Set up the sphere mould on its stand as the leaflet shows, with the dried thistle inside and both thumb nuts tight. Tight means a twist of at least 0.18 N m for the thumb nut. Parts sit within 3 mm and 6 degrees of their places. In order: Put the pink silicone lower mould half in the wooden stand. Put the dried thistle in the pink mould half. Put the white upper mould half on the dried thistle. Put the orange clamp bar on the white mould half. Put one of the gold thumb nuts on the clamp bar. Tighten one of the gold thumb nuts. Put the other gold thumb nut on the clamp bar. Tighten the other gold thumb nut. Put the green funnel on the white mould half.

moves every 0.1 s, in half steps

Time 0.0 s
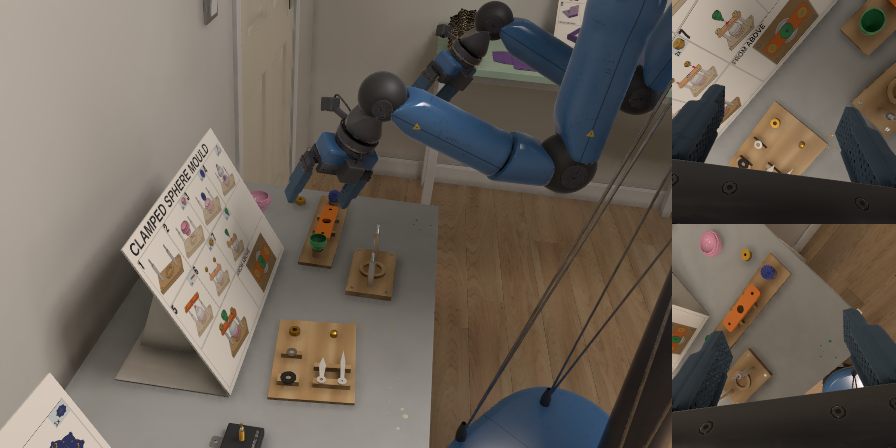C533 R555642588448585509567533567094e659618566 L501650497460590517586530540094e600621488

hold
B503503505
B510512517
B518521529
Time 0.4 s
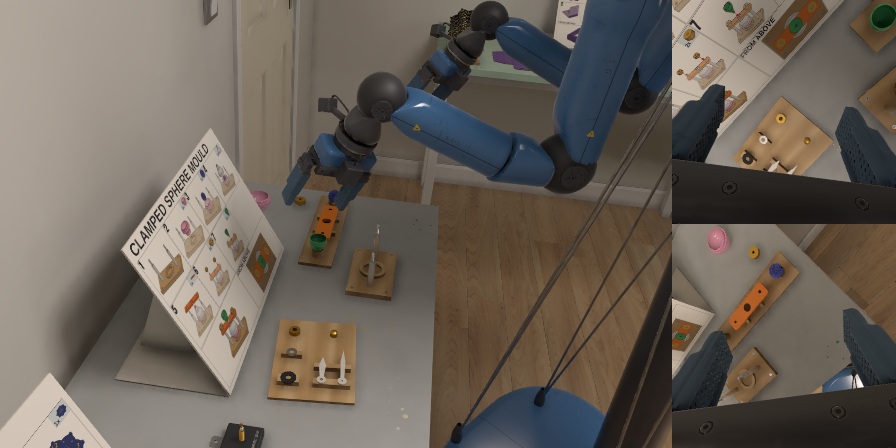C533 R549642585447585507564534569094e655618566 L499649491459590516585531543094e598621486

B523526536
B522526536
B516520527
R504498499 B507509512
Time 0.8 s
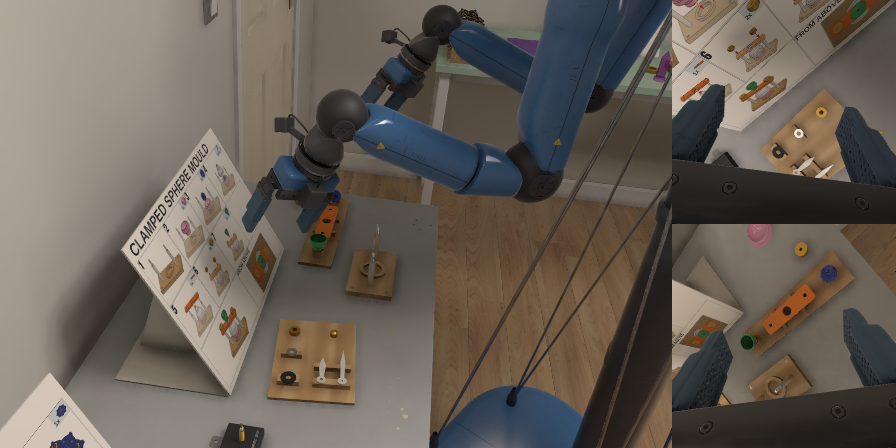C533 R527643574448586503558533574094e636617564 L485651476459590512581530550094e587621480

hold
hold
hold
hold
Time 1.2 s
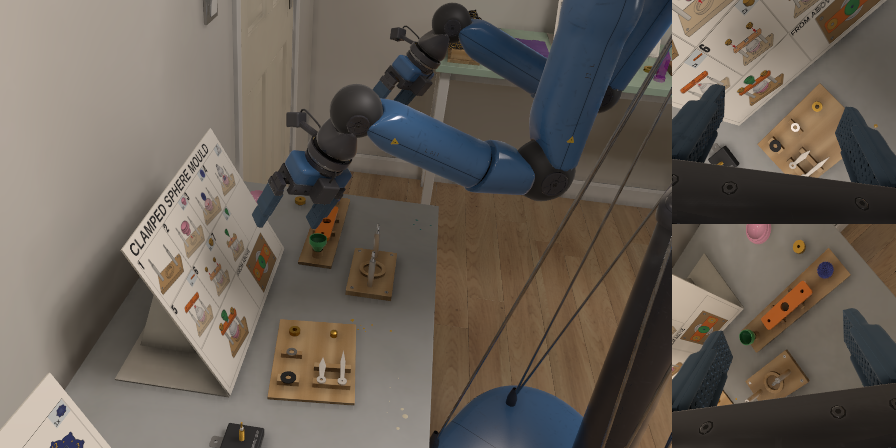C533 R531642574447585503558534574094e635617564 L489649476458590512581531551094e587621480

hold
hold
hold
hold
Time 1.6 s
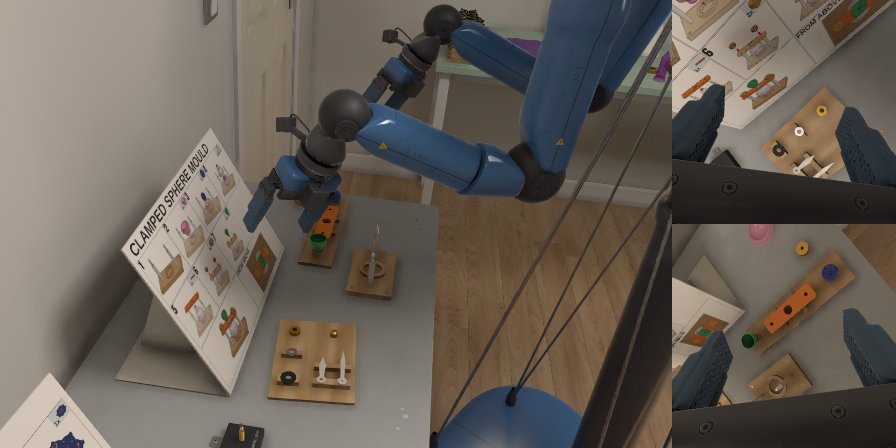C533 R528643573448585503558533575094e635618564 L486651476459590512581530551094e587621480

hold
B500500500
R500508500e500508500 L500508500e500508500
R494524499e500522500 L494526499e500522500
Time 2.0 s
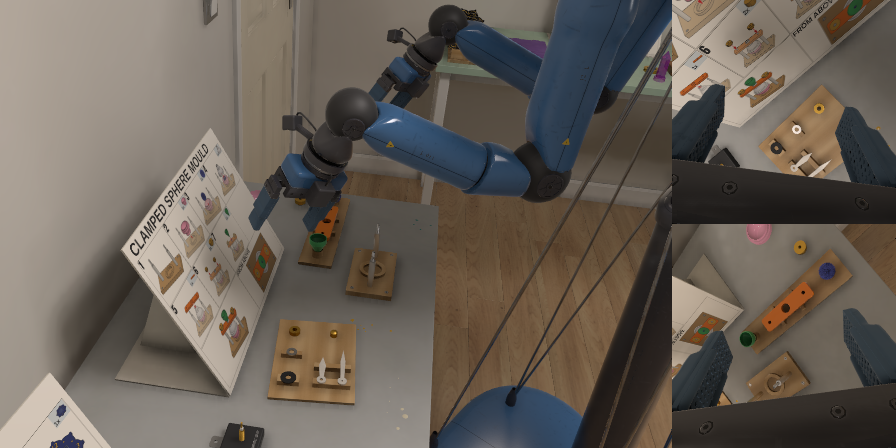C533 R529644574448585503558533574094e635618564 L487651476458590512581531551094e587622480

R494538499e500536500 L494540499e500536500
R498546500e502542500 L498548500e502542500
R502552500e502542500 L502550500e504542501
R504546501e502540500 L504542501e502540500
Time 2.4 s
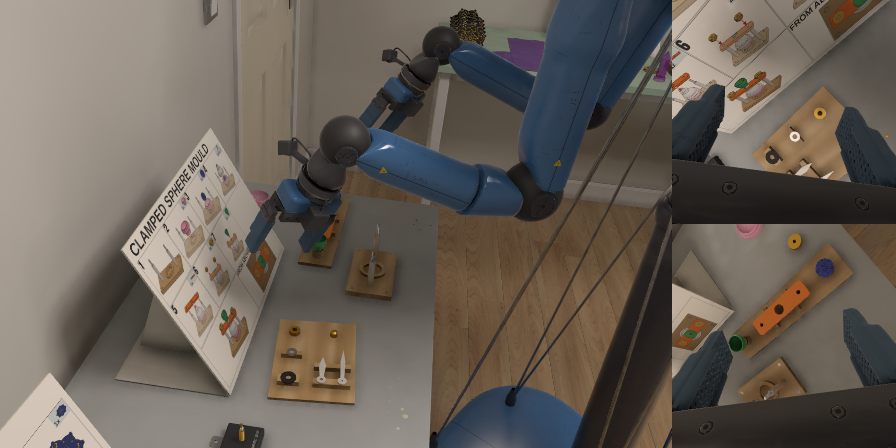C533 R528655573448585503558533575094e635627564 L486662476458590512581530551094e587630480

R504538501e500540500 L504538501e500540500
R500536500e500540500 L500538500e500540500
R498540500e500540500 L498540500e500540500
R498540500e500540500 L498540500e500540500
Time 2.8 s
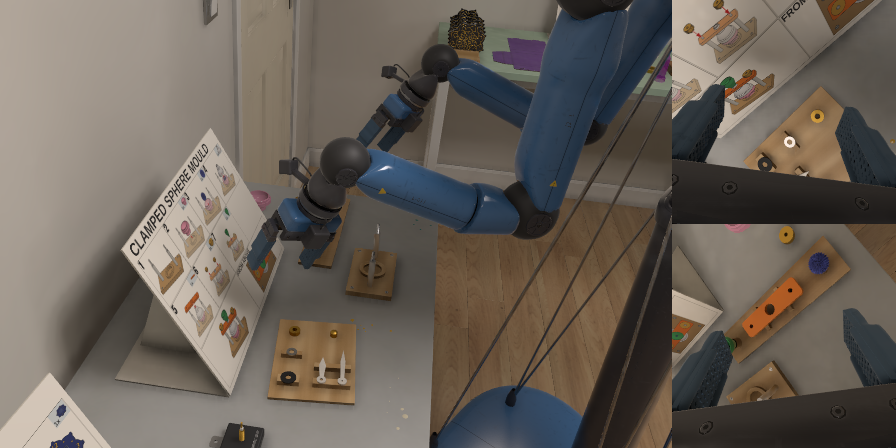C533 R529663574448585503558533575094e635635564 L486671476458590512581530551094e587639480

R500538500e500540500 L500540500e500540500
R502536500e500540500 L502538500e500540500
R502530500e498540500 L502530500e498540500
R500518500e496530501 L502516500e496532499
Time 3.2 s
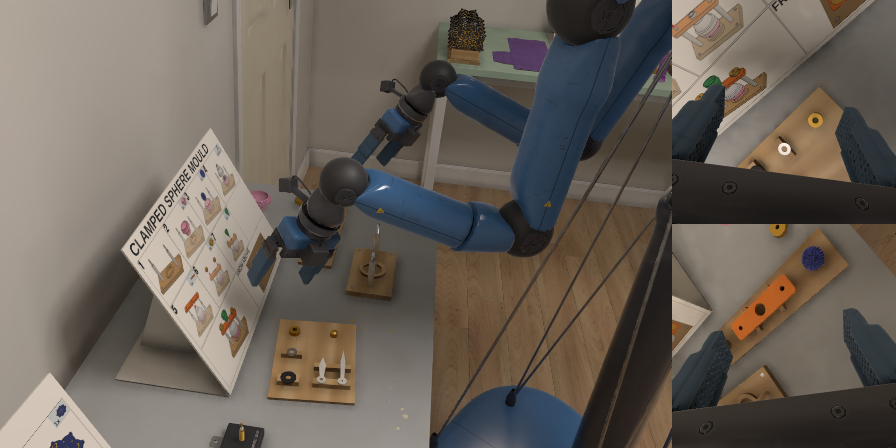C533 R529671574448585503558533575094e635644564 L487678476459590512581530551094e587648480

hold
hold
hold
hold
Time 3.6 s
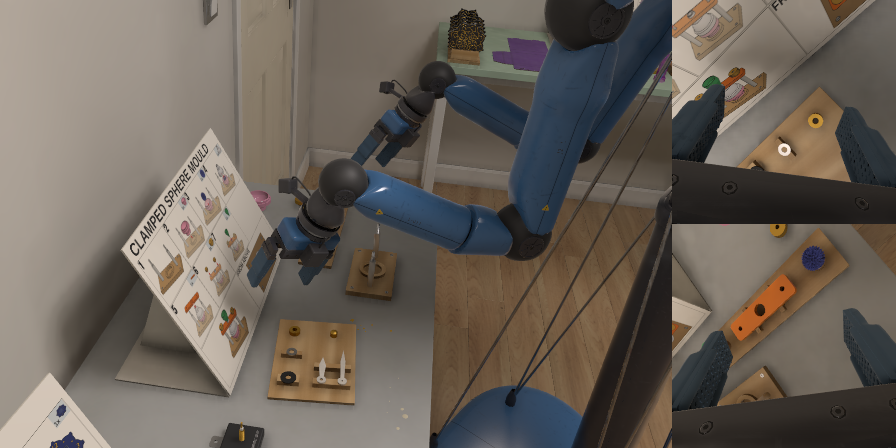C533 R529671574448585503558533575094e635646564 L487678476458590512581530551094e586650479

hold
R519498508498502498500 L499500522494514501482
R537496516499506494500 L500498547487528501500
R560494527499510487500 L500494576483544504500
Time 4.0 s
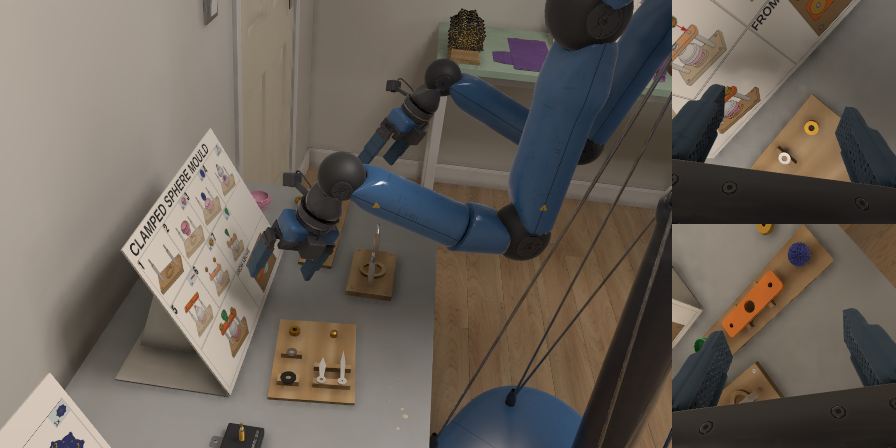C533 R534670576451587504561531573094e637646565 L486678483460591512587534536094e586650480

R576492535497512485500 L501494598478558506500
R587492542498514483500 L501494607476564505500
R589492542498514483500 L501494609476566505500
R588492540500514484500 L500494611476568507500
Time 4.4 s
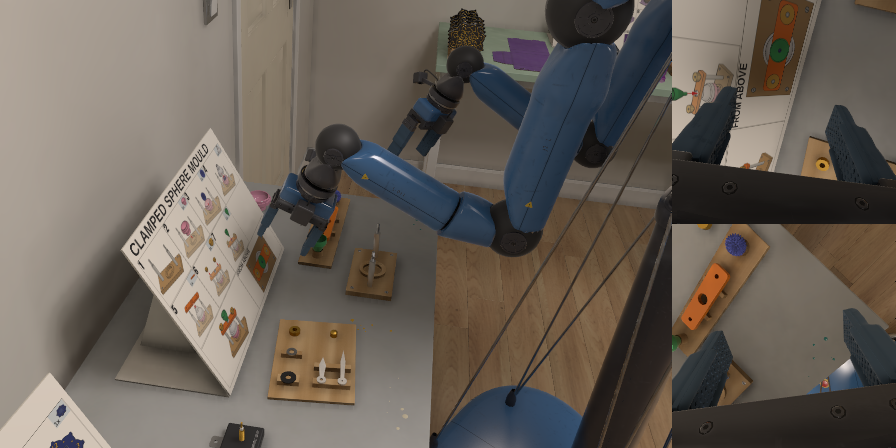C533 R553668585462592506572525565094e645648565 L487677507462591514590540485076e583649481

R582494536500514484500 L499496608476568507500
R565494531499510485500 L497496608478568506500
R542496522500506490500 L496498610478570506500
R522498511 L495500609478572507500
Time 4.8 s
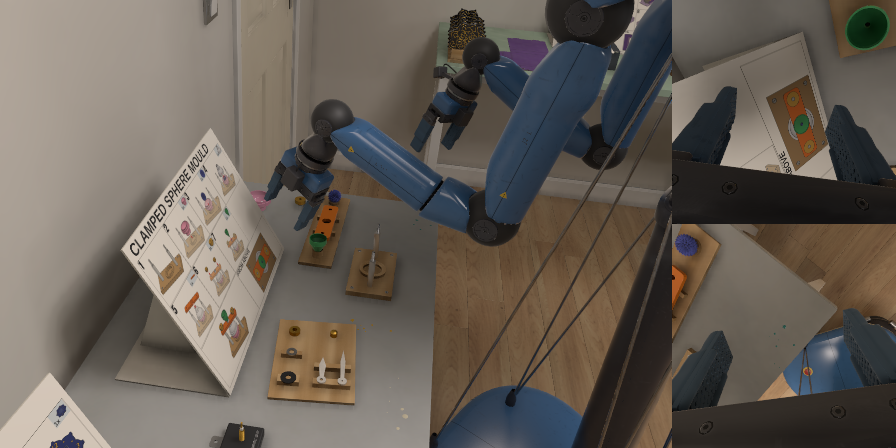C533 R565667590470595508577519560094e650649565 L486676531466593516567536435076e575648487

R507500504500502498500 L493500609477574509500
L487502606477576509500
L484506601477578509500
L479510596479580510500
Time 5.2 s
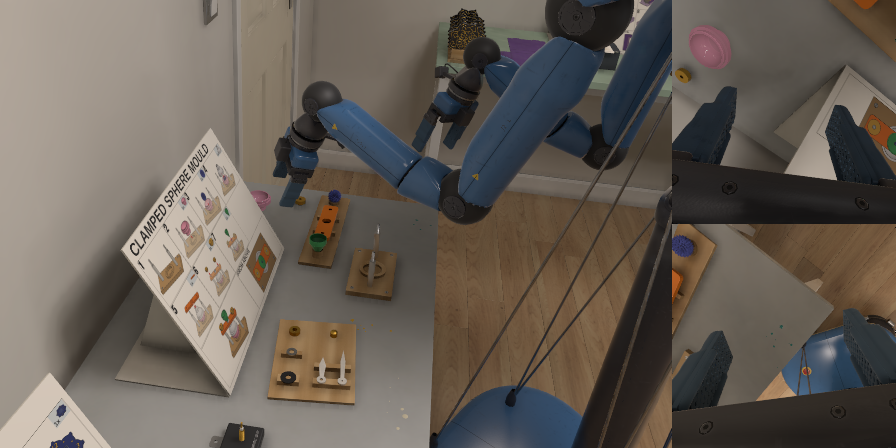C533 R565667591471595509578519560094e650649565 L483678554470593519515524404076e565644497

L475512589479582512500
L468514579481582512500
L464520572481580512500
L459536567483576513500
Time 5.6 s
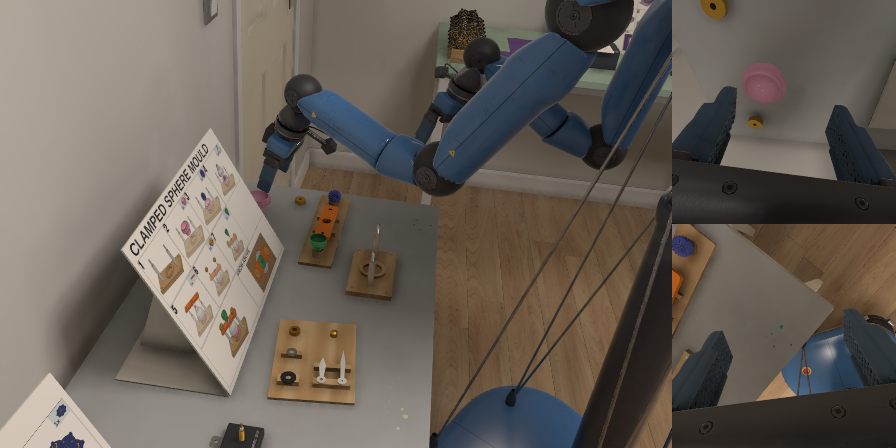C533 R565667591471595509578519560094e650649565 L476682571474594521455508411076e555638508

L461548559485568513500
L471550539492544508500
L484542517497520503500
L493524503
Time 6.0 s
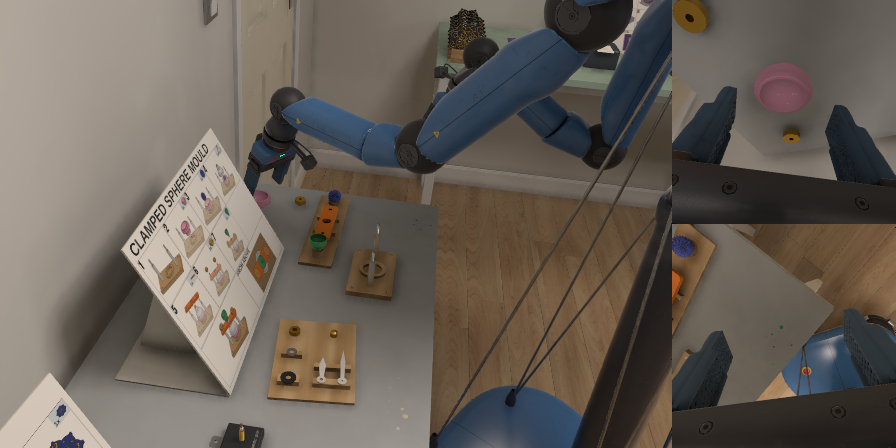C533 R565667591471595509578519560094e650649565 L471692579476594523431500427076e547631515

hold
L498500498
hold
hold
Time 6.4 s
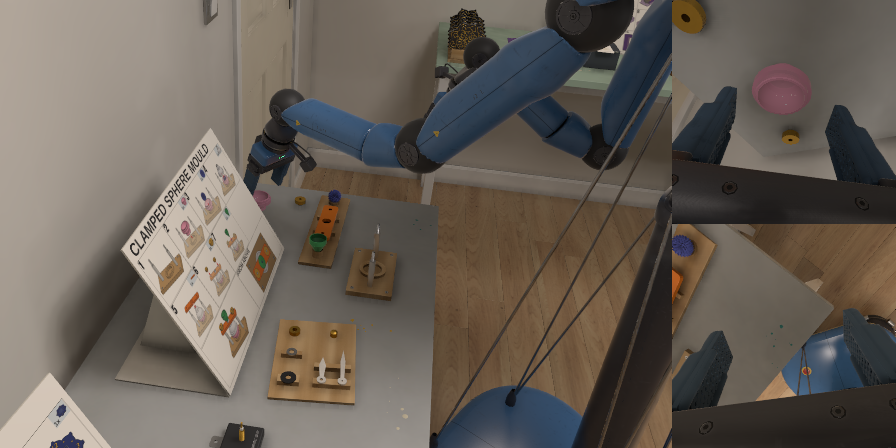C533 R565667591471595509578519560094e650649565 L470692579476594523432500427076e547630515

L497514505500500500497
L494526509
L494528509
L494524507
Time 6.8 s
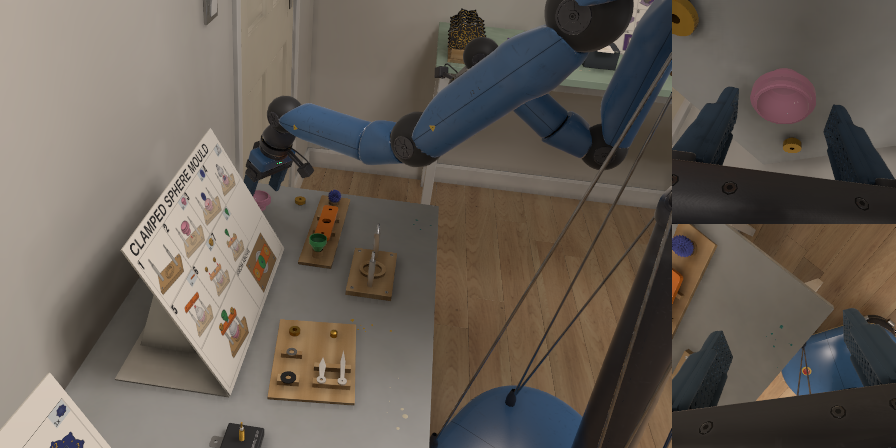C533 R565667591471595509578519560094e650649565 L469697580476594523432500427073e545628517

L494524507500500502497
L494522507
L495520505
L495520503
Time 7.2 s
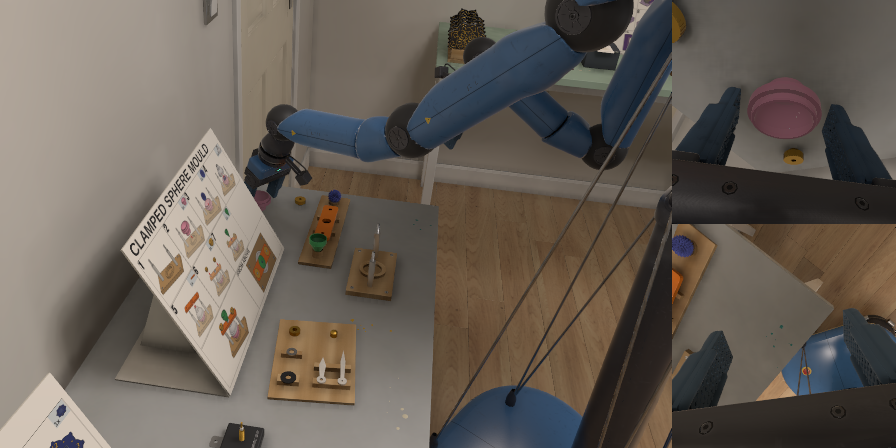C533 R565667591471595509578519560094e650649565 L468702581475594523432499427070e542625519

hold
L498502500
hold
L500500500500500500497
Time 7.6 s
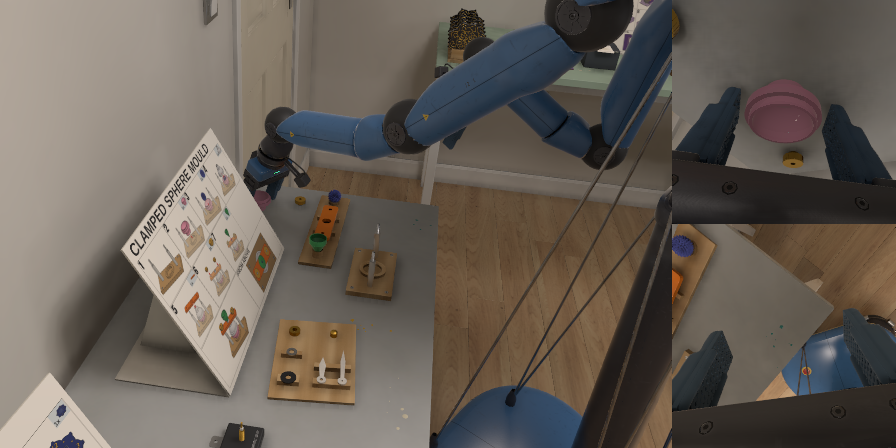C533 R565667591471595509578519560094e650649565 L467703582475594523432499427070e541624520

hold
hold
L500498500500500500497
hold
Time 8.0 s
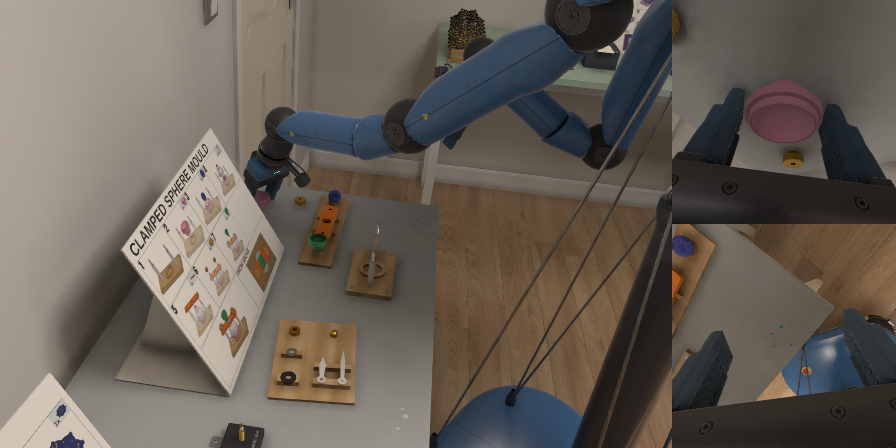C533 R565667591471595509578519560094e650649565 L467703582475594523432499427064e541624520

L500498498502500500497
hold
L502500500500500500497
hold
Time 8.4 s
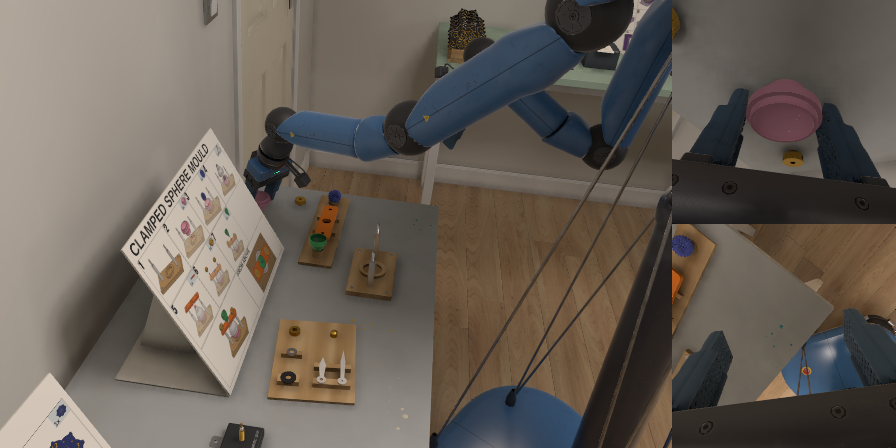C533 R565667591471595509578519560094e650649565 L467703582475594523432500427058e542624520

L502502500500500500497
hold
hold
L500500500500500500497
hold
hold
L500500500500500500497
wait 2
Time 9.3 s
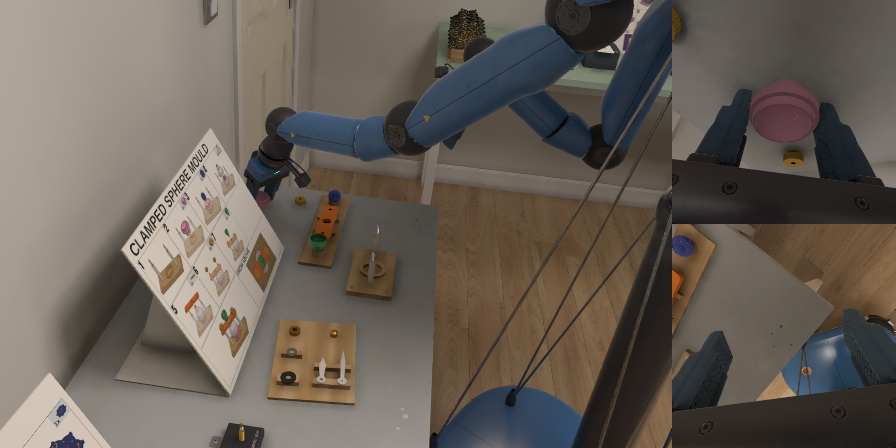C533 R565667591471595509578519560094e650649565 L467703582475594523432500427054e542624520

L500480500
L500456498
L503428497500500500497
L508410492
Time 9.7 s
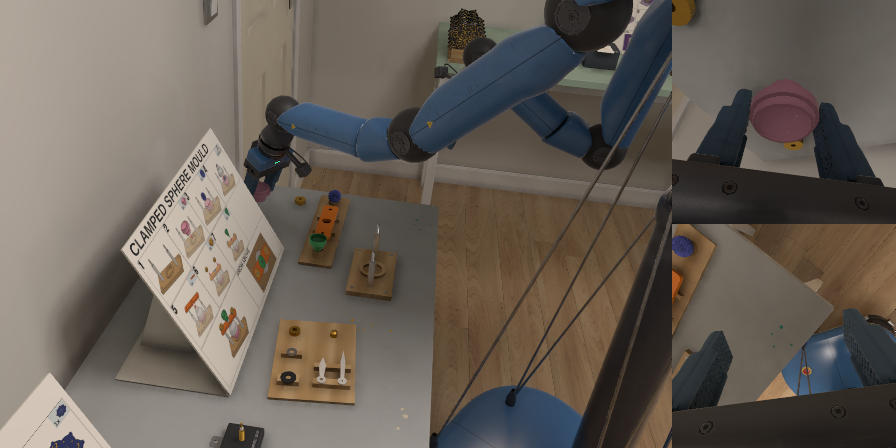C533 R565667591471595509578519560094e650649565 L468694581475594523432500427053e544627518

L524410476498504500500
L542424460498508498500
L557450445500512498500
L568474433500514500500
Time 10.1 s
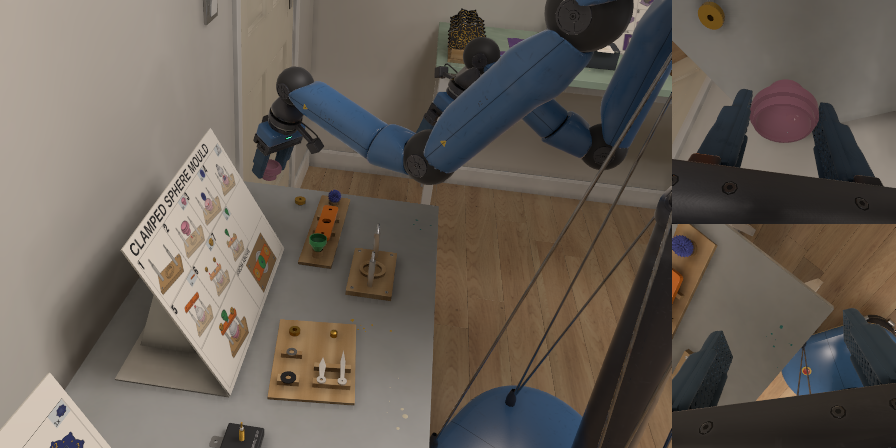C533 R565667591471595509578519560094e650649565 L474679575476594524429500430052e552635510

L573492428498514500500
L575500426498514498500
L575502428500516498500
L575502428500516500500
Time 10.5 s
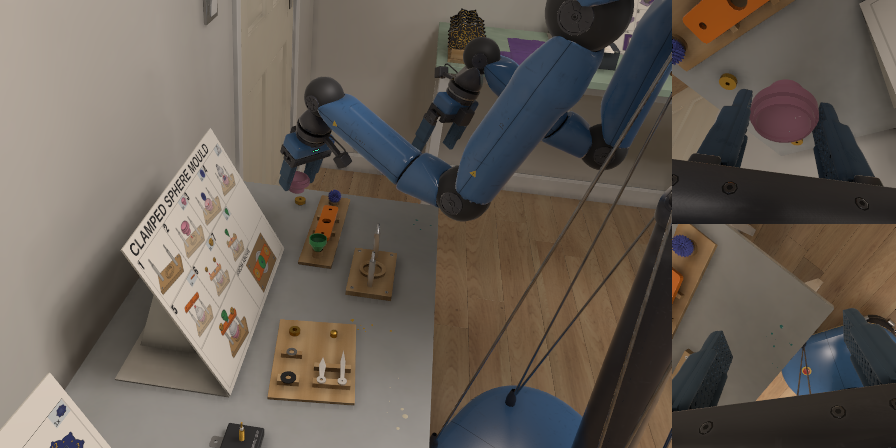C533 R565667591471595509578519560094e650649565 L492677558479594527421500439052e567645497

L573502426498514500500
L573502426498514500500
L575502426500514500500
L575502428500516498500
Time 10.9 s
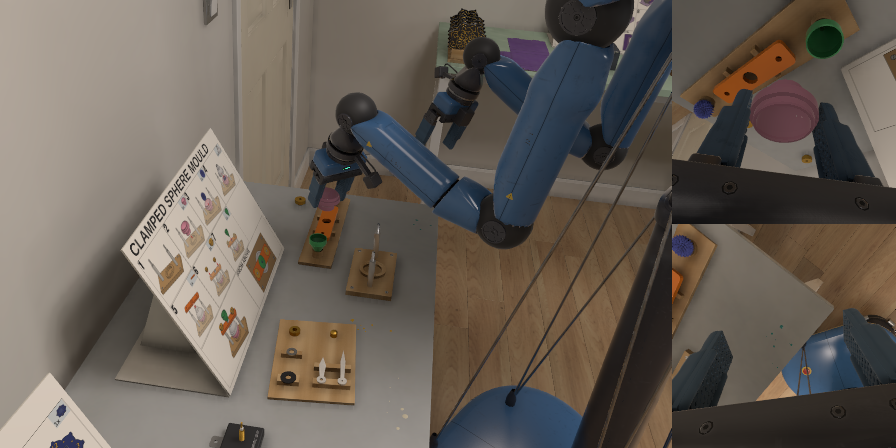C533 R565667591471595509578519560094e650649565 L506677544481594528415499447052e583649485

L573504426500516498500
L573502428500514500500
L573502430500514500500
L570502433500514500500
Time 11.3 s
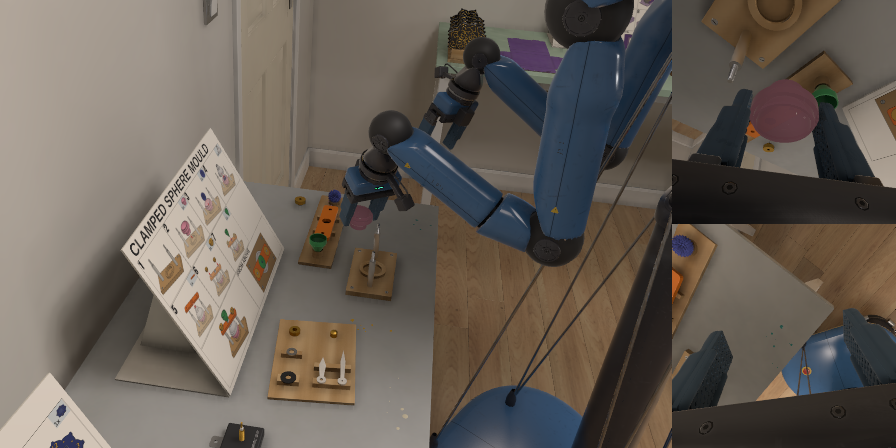C533 R565667591471595509578519560094e650649565 L524678526485594531409499458052e601649475

L555502446500510500500
L536500465500506500500
L518500483
L505502495
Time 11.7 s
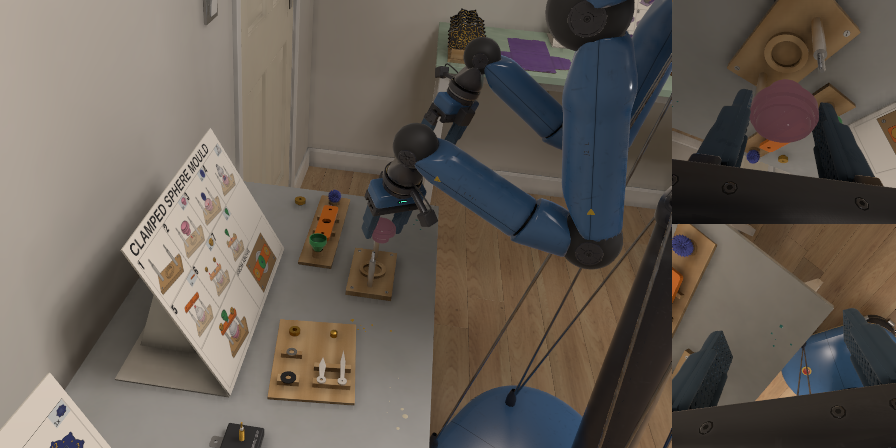C533 R566667590471595509578519560094e650649565 L533678518486594532407499463052e612647472

hold
hold
L495508515
L490522528498502500500
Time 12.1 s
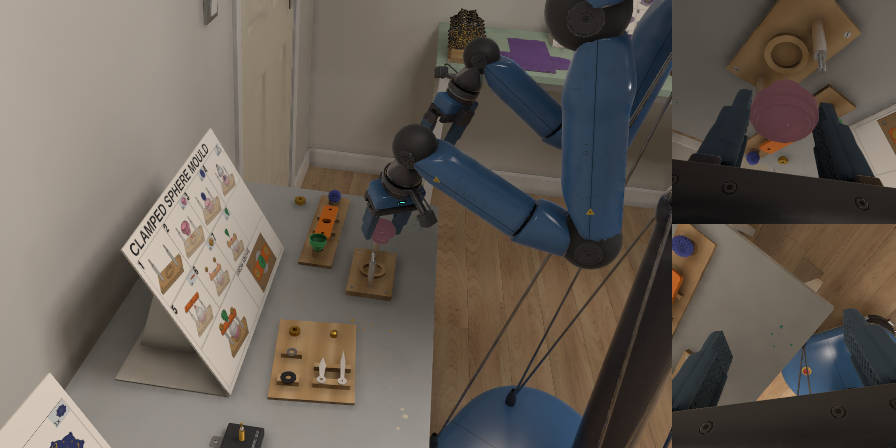C533 R565667591471595509578519560094e650649565 L533679519487594532407500463052e612647472

L491540523
L495554511500500500500
L497560503
L500558498
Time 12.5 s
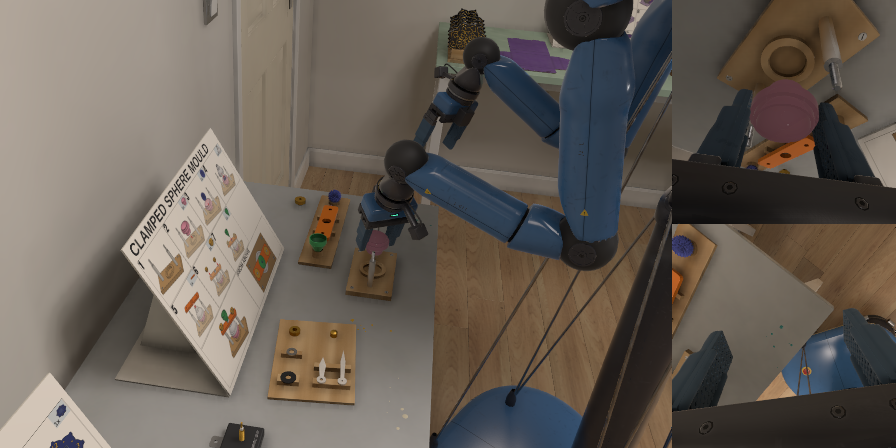C533 R565667591471595509578519560094e650649565 L531690522487594531407499464052e611647471

L502544498
L502528498
L500518500
L498512500
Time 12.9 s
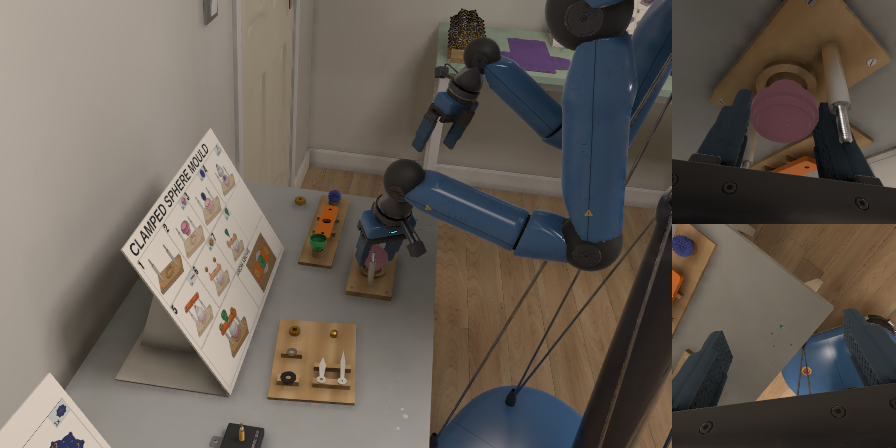C533 R565667591471595509578519560094e650649565 L531697522487594532407499464052e612647471

L500510500
L500512500
L500512500
L500510500
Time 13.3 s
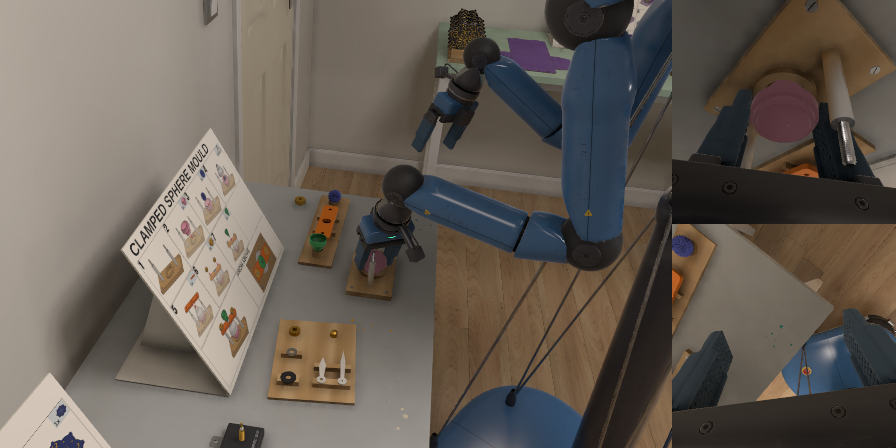C533 R565667591471595509578519560094e650649565 L531700522487594532407499464052e612647471

L500506500
hold
hold
L500504500500500500515
hold
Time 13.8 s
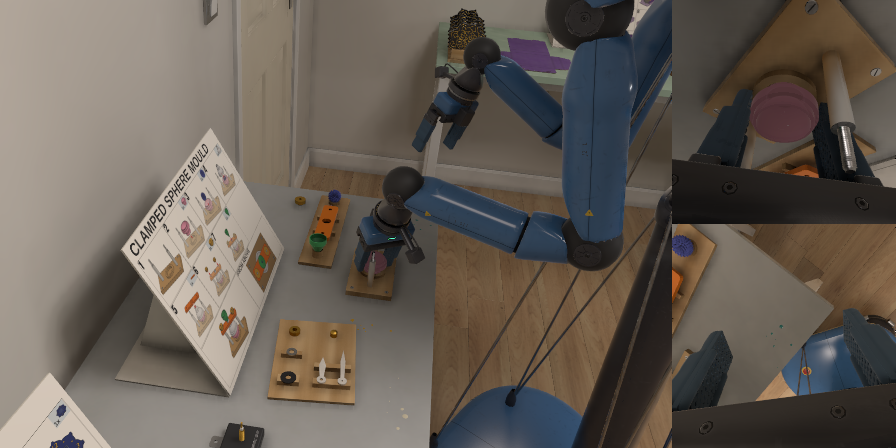C533 R566667591471595509578519560094e650649565 L531700522487594532407499464052e612647471

hold
hold
hold
hold
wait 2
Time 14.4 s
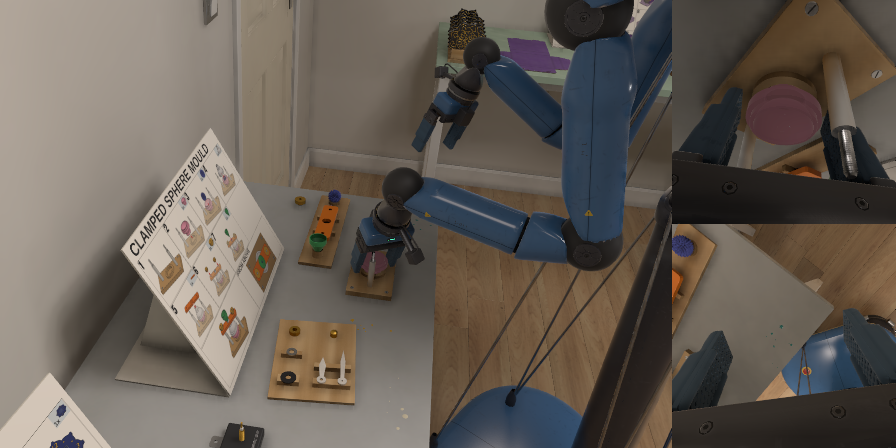C533 R565667591471595509578519560094e650649565 L531701522487594532407499464067e612647471

L500478500
L500454500
L500426500
L499410504500500500497
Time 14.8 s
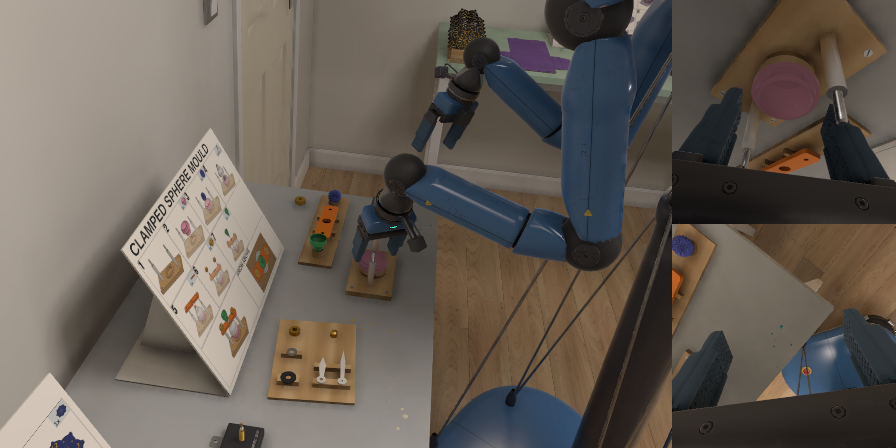C533 R565667591471595509578519560094e650649565 L531691522487594532407499464067e611647471

L494418525500498498500
L487440550498494498500
L479470575498492498500
L476494593500490498500
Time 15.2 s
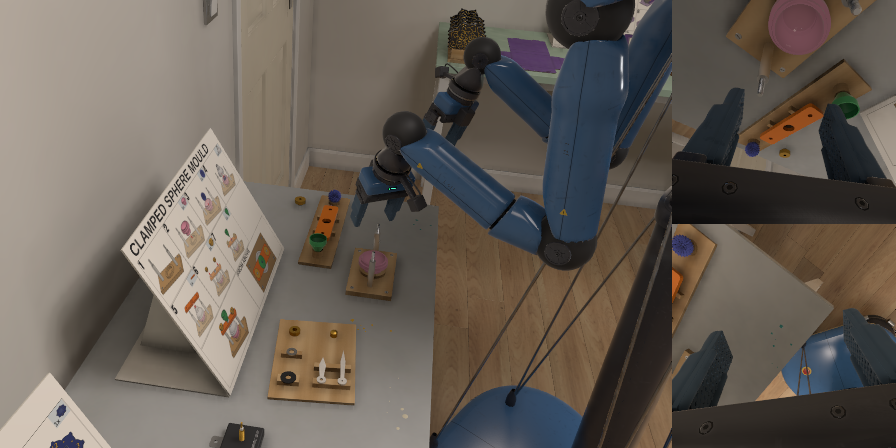C533 R566667590471595509578519560094e650649565 L529678532486594530408499460064e601649474

L474506601500490500497
L473508603500490500500
L474506601500490498497
L472506600500490498500
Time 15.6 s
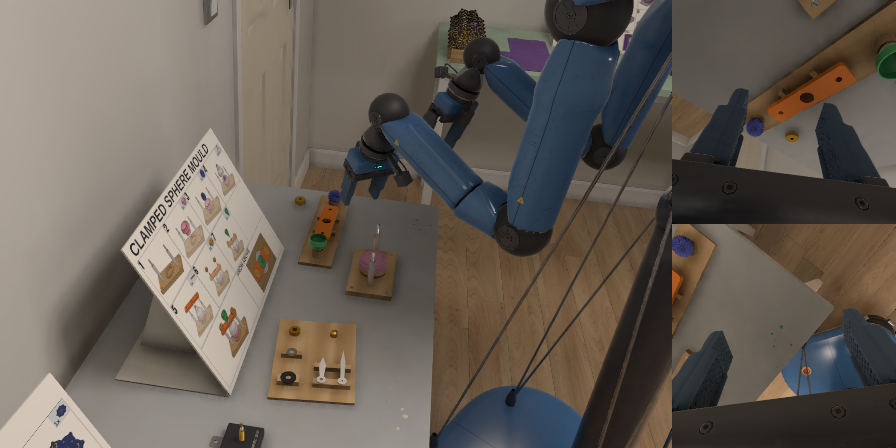C533 R565667591471595509578519560094e650649565 L523680554485595529412500453058e586650484

L472508600500490500497
L474508601500488500500
L474512599500488500497
L476518591500490500500
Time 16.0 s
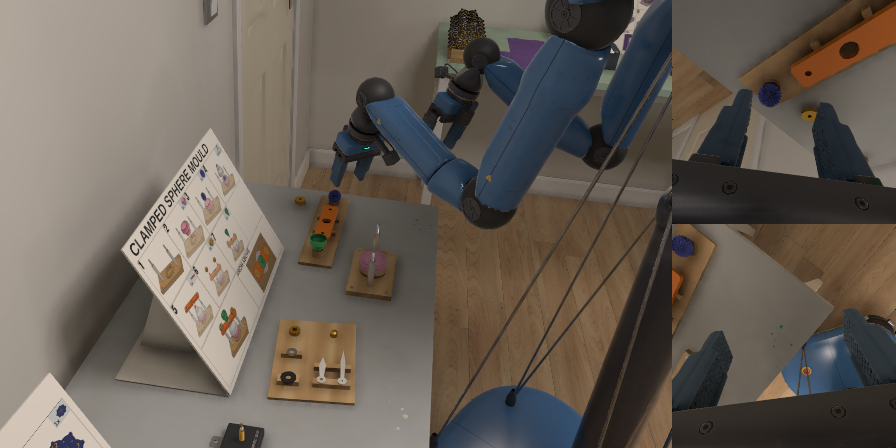C533 R565667591471595509578519560094e650649565 L517682576483595526416500445052e575646500

L482526566500494500497
L488528536
L493518513
L498506502
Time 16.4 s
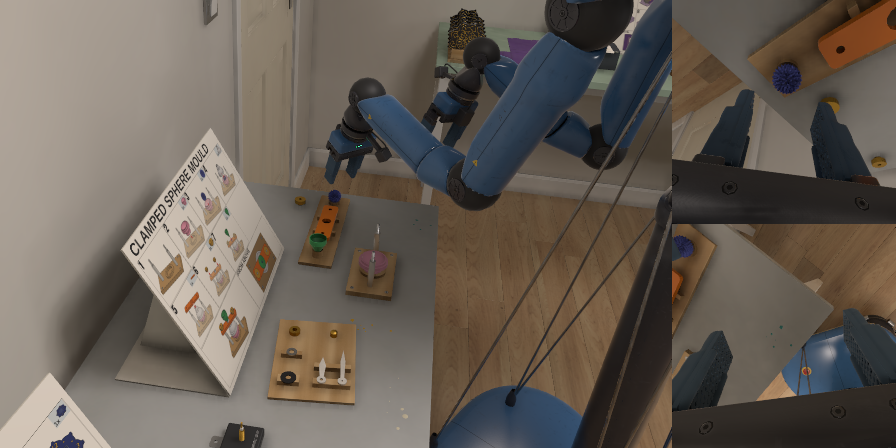C533 R565667591471595509578519560094e650649565 L514687586482595525418500443049e571643507

hold
hold
L495514503500500500497
L492530508500500500496
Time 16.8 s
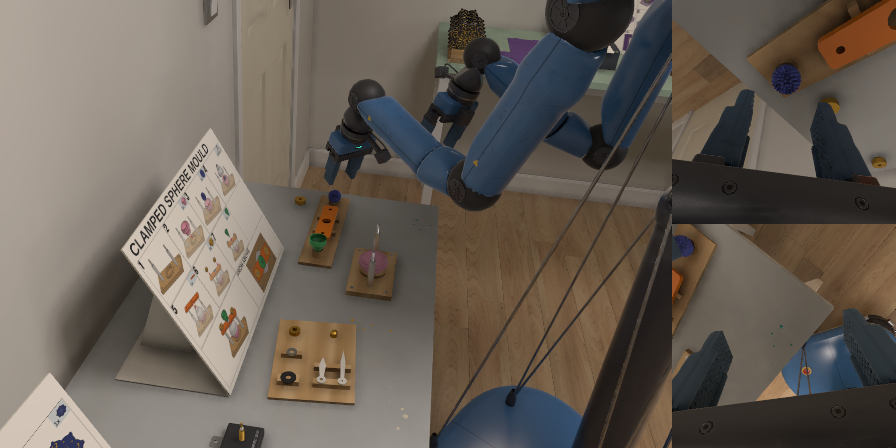C533 R566667591471595509578519560094e650649565 L514688586482595526418500443049e571643507

L492534510
L492532508502500500497
L494528507
L495526505500500500497
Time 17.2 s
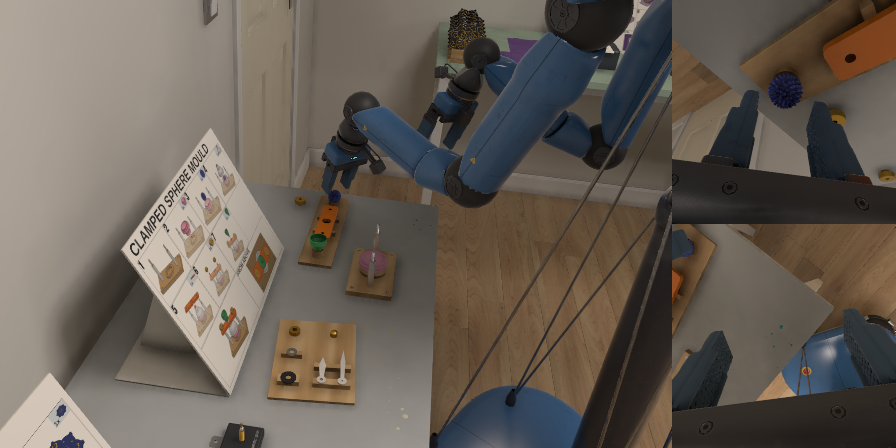C533 R565667591471595509578519560094e650649565 L512696588482595526418500443042e570643508

L497524505
L497520505
L497510503
hold
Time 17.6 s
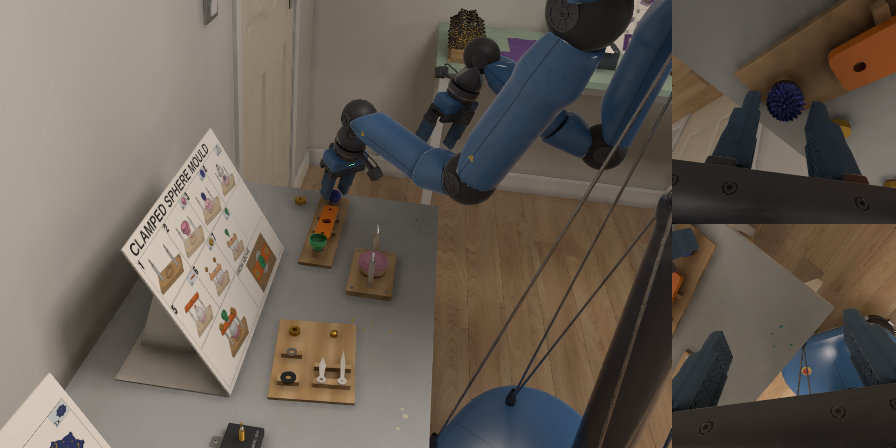C533 R565667591471595509578519560094e650649565 L511700590482595526418500443039e569642510

hold
L502500498500500500497
L500500500500500500496
L500500500
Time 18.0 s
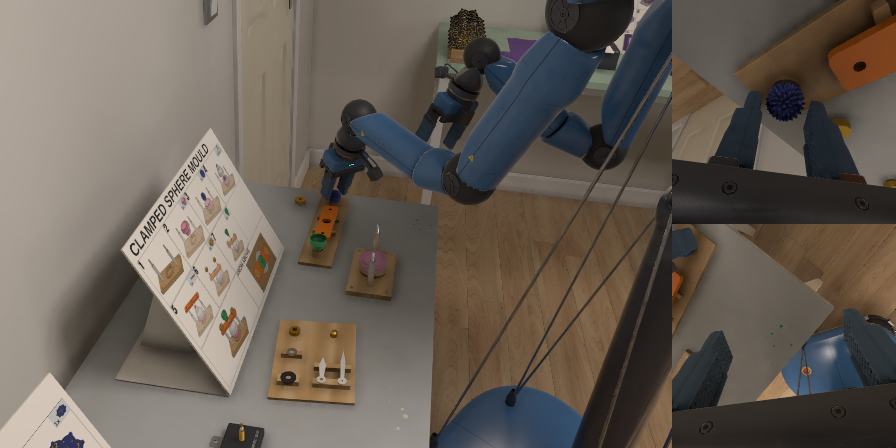C533 R565667591471595509578519560094e650649565 L511700590482595526418500443035e569642510

hold
L500500500500500500497
hold
L500498500500500500497
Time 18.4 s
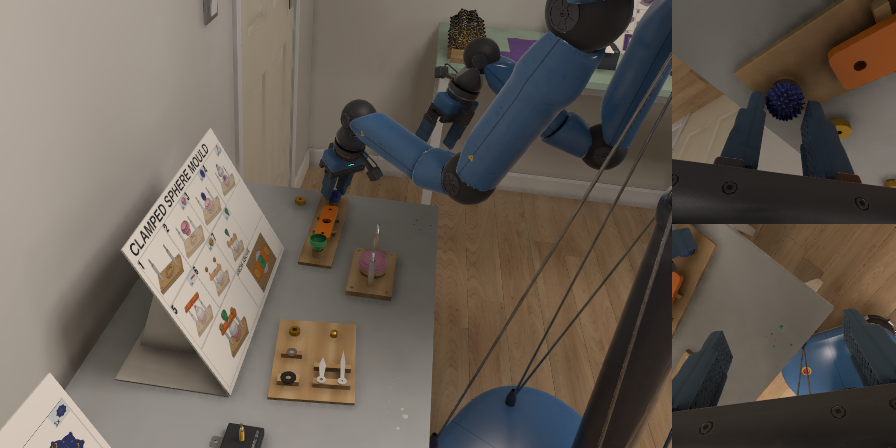C533 R565667591471595509578519560094e650649565 L511700590482595526418500443031e569642510

hold
hold
hold
L500478500
L500454498
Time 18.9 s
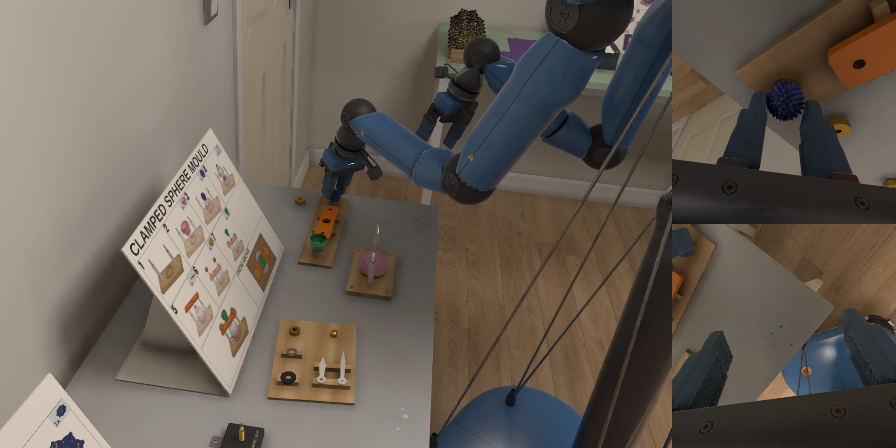C533 R565667591471595509578519560094e650649565 L511698590482595526418500443030e569642510

L503426495500498500500
L506410483
L511414457500494500500
L519436431500490500500
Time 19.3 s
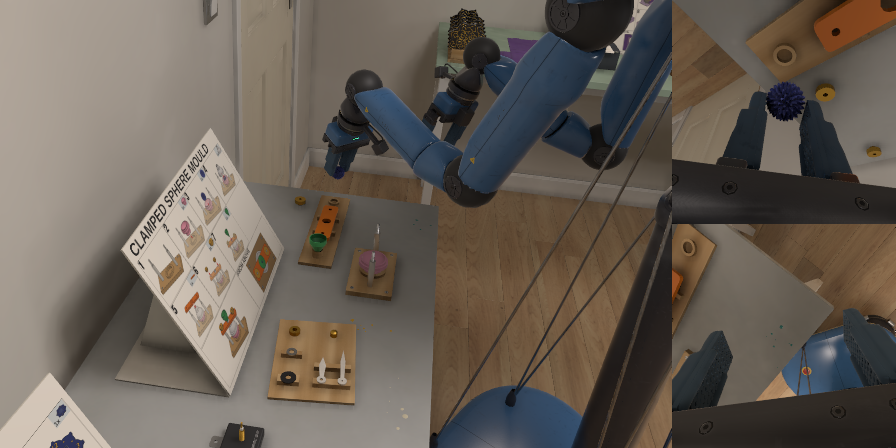C533 R565667591471595509578519560094e650649565 L512681585481595526419500441030e570643507

L526464409498486500500
L528486398498484500500
L529496394498484500500
L529500394500486500500
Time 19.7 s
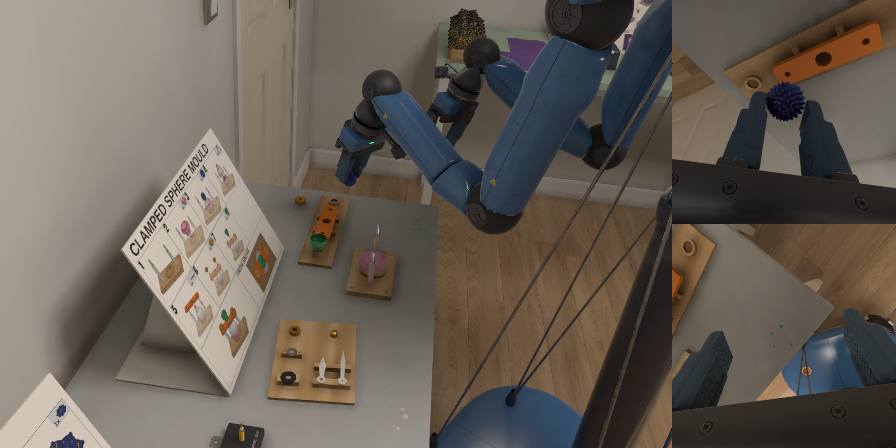C533 R565667591471595509578519560094e650649565 L518675564479595523426500433030e579648493

L529502394500484500500
L529500394498484500500
L529500394498484500500
L529502396500484500500
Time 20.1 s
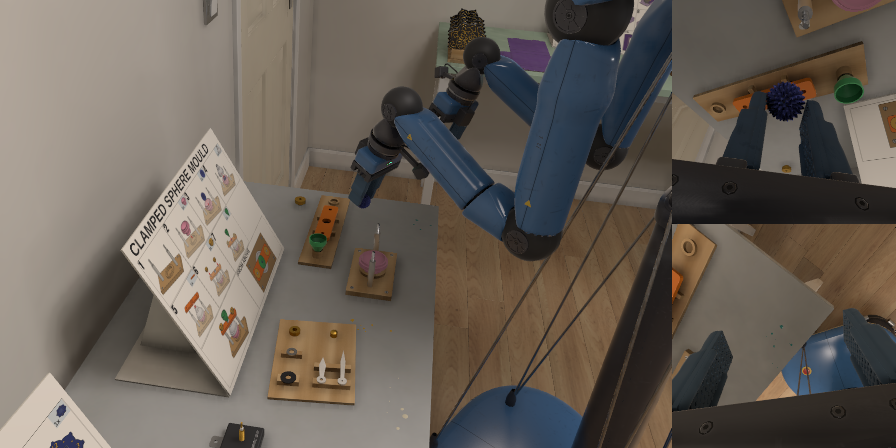C533 R565667591471595509578519560094e650649565 L525675541476595521434500425030e593650478

L527504404500486500500
L524510417498488500500
L516532444498492500500
L508552473500496500500
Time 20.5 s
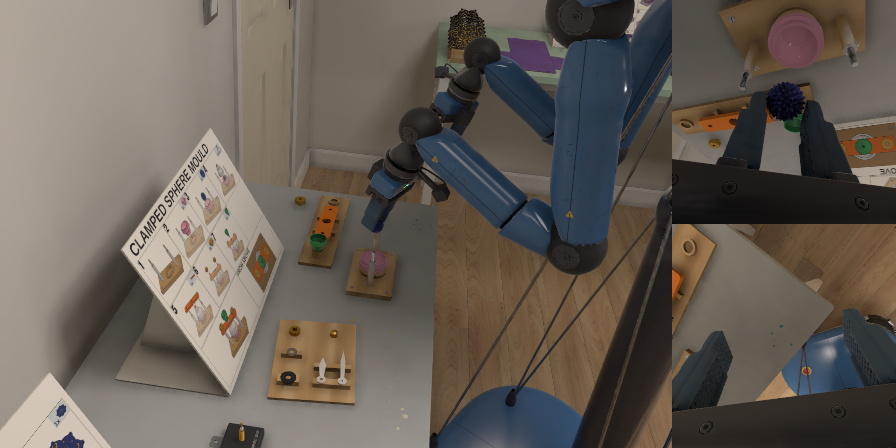C533 R566667590471595509578519560094e650649565 L530679524475595519441500419030e607648469

L502554490
L500544498
L500526500
hold
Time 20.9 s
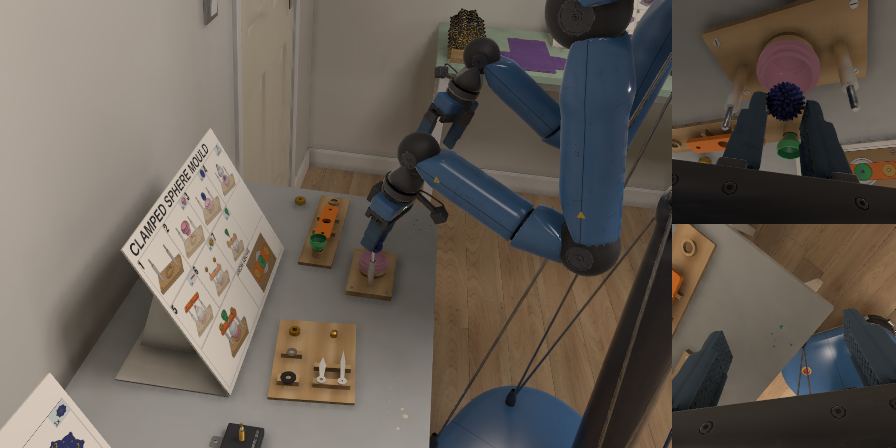C533 R565667591471595509578519560094e650649565 L530688523474595519441500419030e610647467

hold
hold
hold
L500510500
L500520500
